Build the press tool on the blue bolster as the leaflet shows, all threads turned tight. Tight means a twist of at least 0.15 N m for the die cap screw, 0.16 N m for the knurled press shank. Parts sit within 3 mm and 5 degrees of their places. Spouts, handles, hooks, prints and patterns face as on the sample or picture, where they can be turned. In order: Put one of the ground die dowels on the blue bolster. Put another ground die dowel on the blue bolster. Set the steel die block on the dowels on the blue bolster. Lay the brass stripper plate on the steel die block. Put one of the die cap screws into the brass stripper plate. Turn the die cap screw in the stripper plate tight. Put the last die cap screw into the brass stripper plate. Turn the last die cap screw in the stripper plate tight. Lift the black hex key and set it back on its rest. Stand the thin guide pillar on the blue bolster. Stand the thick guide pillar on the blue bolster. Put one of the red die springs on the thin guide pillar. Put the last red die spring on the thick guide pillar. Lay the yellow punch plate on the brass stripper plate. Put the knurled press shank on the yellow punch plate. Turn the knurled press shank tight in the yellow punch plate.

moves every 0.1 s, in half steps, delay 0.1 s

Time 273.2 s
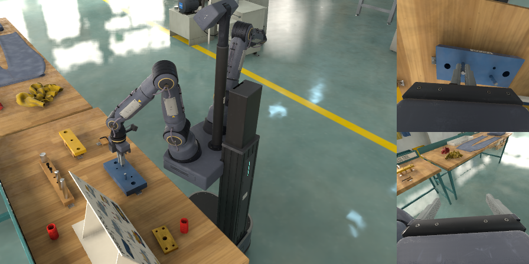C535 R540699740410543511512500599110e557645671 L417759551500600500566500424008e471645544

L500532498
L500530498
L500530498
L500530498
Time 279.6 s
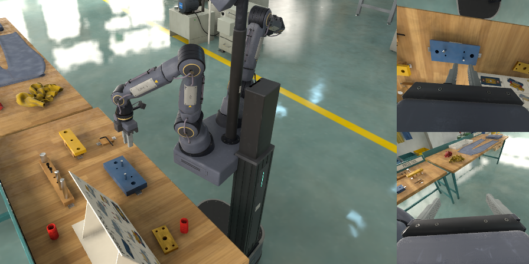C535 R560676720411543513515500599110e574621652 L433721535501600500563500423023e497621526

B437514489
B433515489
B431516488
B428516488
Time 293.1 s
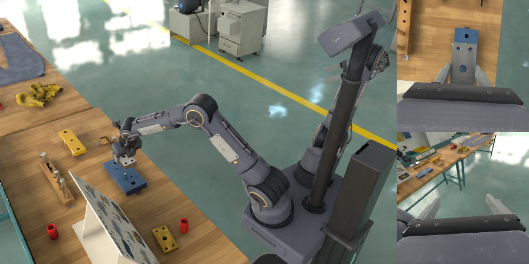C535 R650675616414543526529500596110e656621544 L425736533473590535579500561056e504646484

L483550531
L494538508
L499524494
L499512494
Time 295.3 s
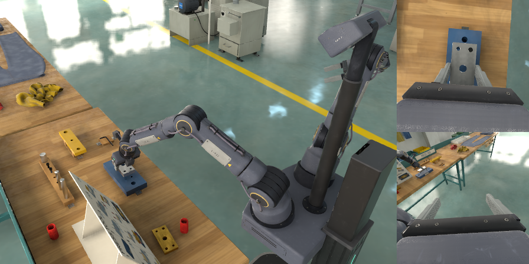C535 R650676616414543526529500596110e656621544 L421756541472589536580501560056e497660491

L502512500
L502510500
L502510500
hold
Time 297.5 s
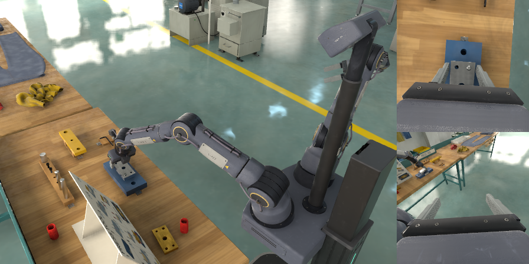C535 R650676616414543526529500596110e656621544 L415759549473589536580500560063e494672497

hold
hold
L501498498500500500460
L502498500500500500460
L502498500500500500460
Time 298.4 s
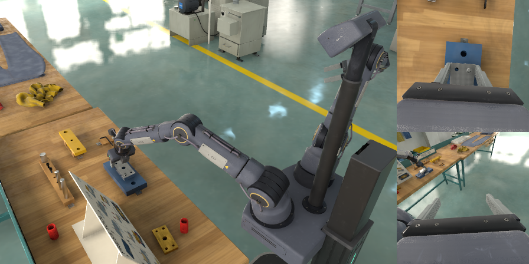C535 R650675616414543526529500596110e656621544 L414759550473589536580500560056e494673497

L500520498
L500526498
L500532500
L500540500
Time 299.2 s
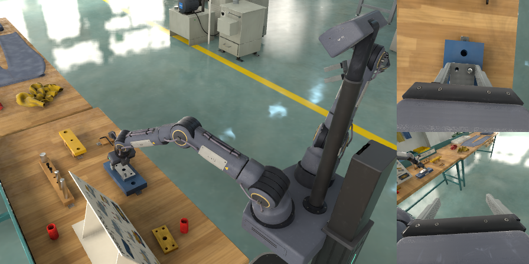C535 R650676616414543526529500596110e656621544 L414762550473589536580500560056e493676498

L501504498
L501502498
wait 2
L501502498500500500514
hold
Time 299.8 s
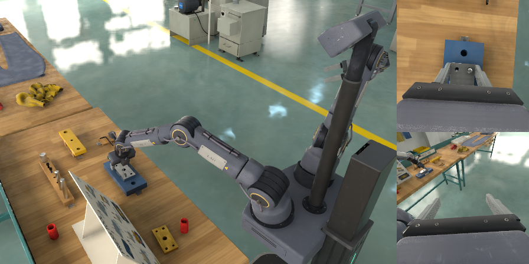C535 R650675616414543526529500596110e656621544 L414762550472589536580500560056e493675498

hold
hold
hold
hold
hold
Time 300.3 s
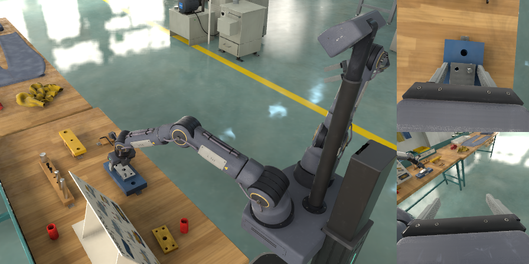C535 R650675616414543526529500596110e656621544 L414763550473589536580500560070e493675498

hold
L501474498
L503450495500500500506
L512432483500502500500
L524432463
L538454437500504500500
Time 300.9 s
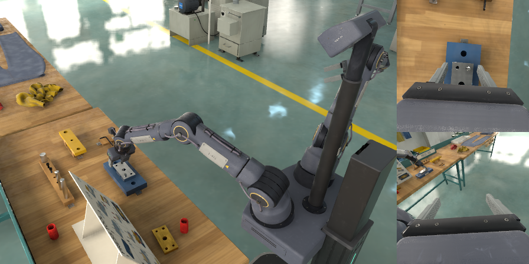C535 R650676616414543526529500596110e656621544 L415755549473589536580500560070e495669496

L552484417500504500500
L559498405500504500500
L559500405500504500500
L561500403500504498500
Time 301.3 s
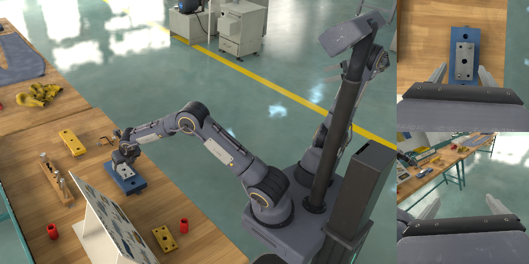C535 R650675616414543526529500596110e656621544 L425749534473589537581501558076e500653485

L562502407500504498500
L560504407
L561508403500504498500
L559510405e517474418
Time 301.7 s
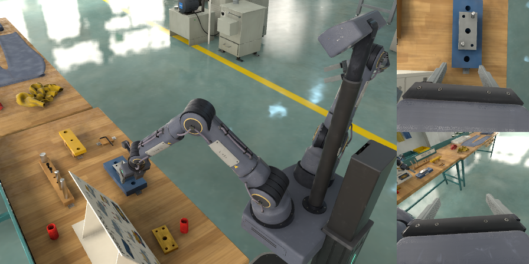C535 R650675616414543526529500596110e656621544 L437749514474589538583500556076e504642469

L561512405500504500500
L561514405500504500500
L561516405500504500500
L559520405500504498500
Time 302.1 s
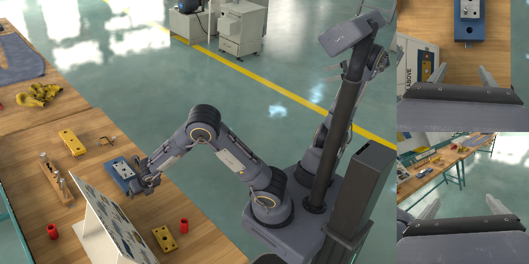C535 R650675615414543526529500596110e656621544 L449752494475589538584500554076e508637452

L559522405500504498500
L559524405500504500500
L558524408500504500500
L555524412
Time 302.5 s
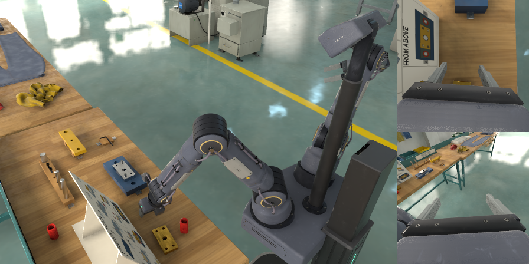C535 R650675616414543526529500596110e656621544 L461756475476589539586500551076e512636438

L549520422500502500500
L539516439500502500500
L527510458
L517506475500502500500
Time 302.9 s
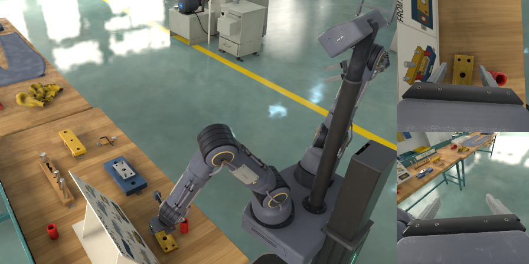C535 R650675615414543526529500596110e656621544 L471760459477589539587500550076e516637428

L512504483
hold
hold
hold
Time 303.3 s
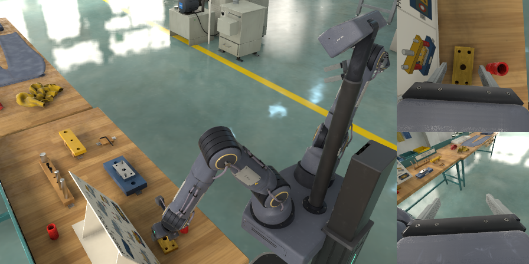C535 R650675615414543526529500596110e656621544 L474761455477589540587500549076e517637426

hold
hold
L500502500
hold
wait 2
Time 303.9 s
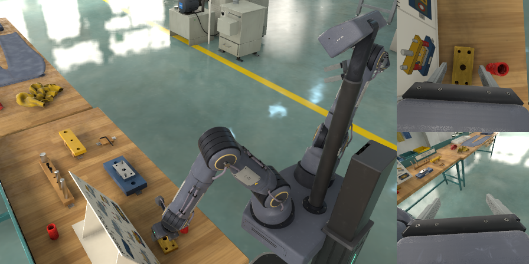C535 R650675615414543526529500596110e656621544 L474762455477589540587500549076e517638426

L502514500
L502528500
L502532500500500498500
L500526500
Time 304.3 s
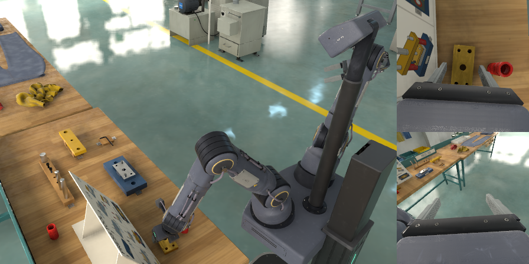C535 R650675615414543526529500596110e656621544 L474765455477589540587500549076e515640424

L500518500
L500512500
hold
hold
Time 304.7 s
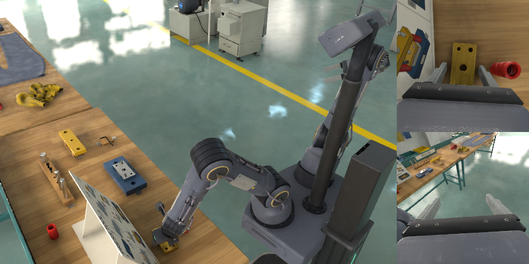C535 R650675615414543526529500596110e656621544 L474770455478589539587500549076e512644422

hold
L502498500500500500460
L502498500500500500460
L502500500500500500460
L500500500
L500500500500500500460
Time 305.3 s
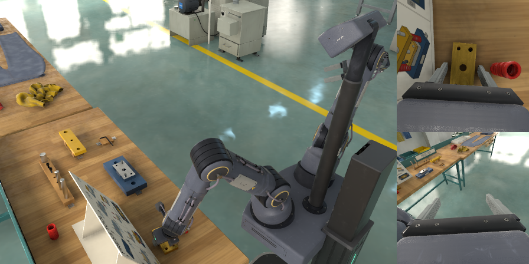C535 R650675615414543526529500596110e656621544 L474769455478589539587500549072e512644422

L500498500500502500460
L500498500500500502490
L500498500500500502490
L502498500500500500490
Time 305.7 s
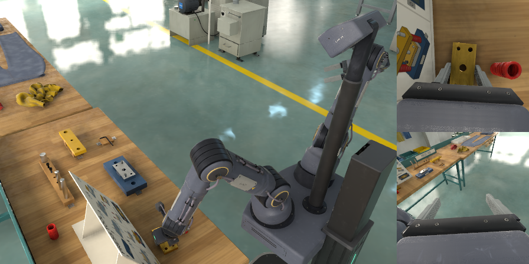C535 R650675615414543526529500596110e656621544 L474770455478589539587500549055e512644422

hold
hold
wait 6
L502472500
L499446504
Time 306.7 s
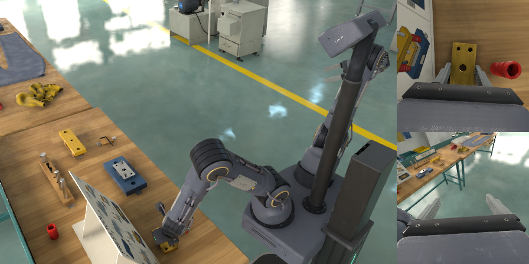C535 R650675615414543526529500596110e656621544 L474770455478589539587500549055e512644422

L482432529500498502500
L468432555500496500500
L453442575500496500500
L445452586500496500500
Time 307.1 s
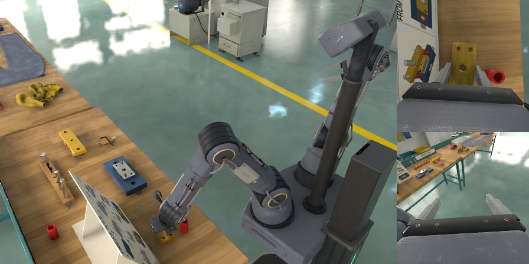C535 R650675615414543526529500596110e656621544 L470758461478589539587500550055e517635431

L443456594502496501500
L443456594502496501500
L445460594502496501500
L445464594502496500500
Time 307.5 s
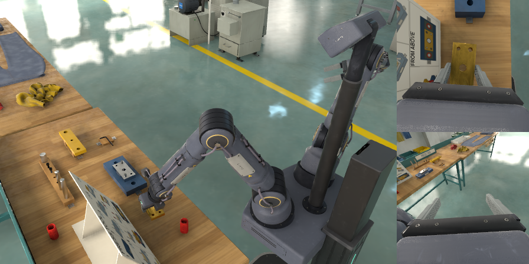C535 R650675615414543526529500596110e656621544 L460750478477589538585500552055e515633443

L443468594500496500500
L443472594500496502500e474516560
L442478599500496502500
L441482597502494501500
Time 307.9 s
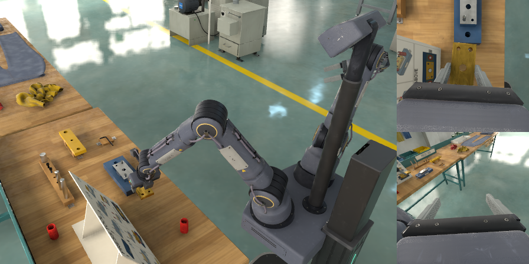C535 R650675616414543526529500596110e656621544 L446743500476590537584500555055e511635456

L443488594
L441490595502496501500
L440494599500496500500
L441496597500496502500
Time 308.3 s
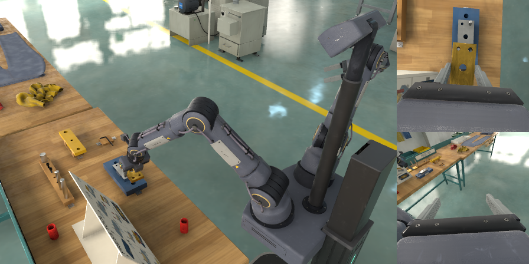C535 R650675616414543526529500596110e656621544 L434742521475589537582499557055e505641471

L449506585500496502500
L457518568502496501500
L474528537
L490532511502498501500
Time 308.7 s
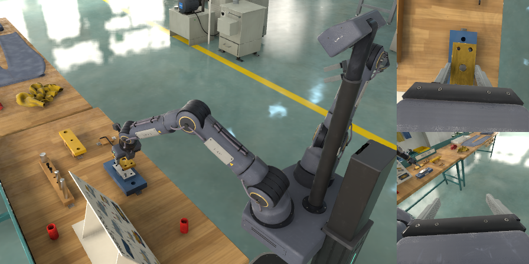C535 R650676616414543526529500596110e656621544 L423744540474590536580500559055e499654487

L499526494
L501516496
hold
L501498498
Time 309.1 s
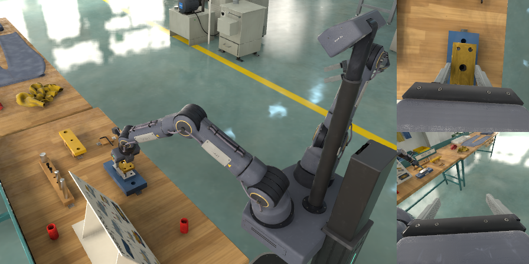C535 R650675615414543526529500596110e656621544 L422750541473589536580499560055e497658488

hold
hold
hold
hold
L501504496
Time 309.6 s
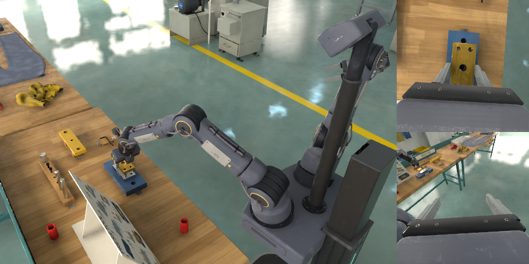C535 R650675616414543526529500596110e656621544 L422751541473589536580499560055e497658488

L501512496
L501516496500498500500
L501512498
L502514500
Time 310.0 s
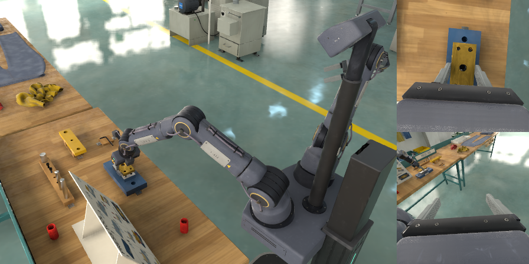C535 R650675616414543526529500596110e656621544 L421754541473589536579499561055e496660489

L502514500
L502514500
L502508500
L500506502
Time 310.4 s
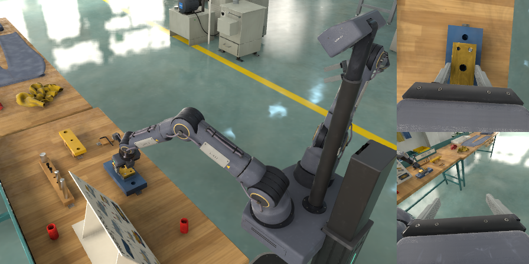C535 R650675616414543526529500596110e656621544 L421758541473589536579499561055e495661489

L500508502
L500512502
L500518502
hold
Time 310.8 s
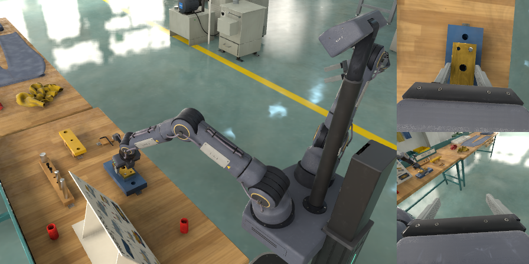C535 R650675615414543526529500596110e656621544 L421758541473589536579500561055e495662489

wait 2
L500512500
L502504500
L502500500
L502498500500500500514
